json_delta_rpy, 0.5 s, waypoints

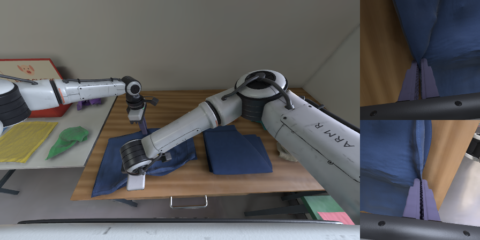R 294 169 840, 11 25 -96, -99 -10 -14, 3. L 509 185 839, -10 -1 -99, -99 -3 11, 6. Base. Head 0 50. Camera 147 0 1359, 64 0 -77, 0 -100 0

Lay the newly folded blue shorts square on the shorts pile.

{"right": {"position": {"x": -3.5, "y": 3.0, "z": -24.0}, "rotation": {"roll": -1.8, "pitch": 4.7, "yaw": -0.1}, "grip": 0.00}, "left": {"position": {"x": 0.2, "y": 0.1, "z": -0.3}}}
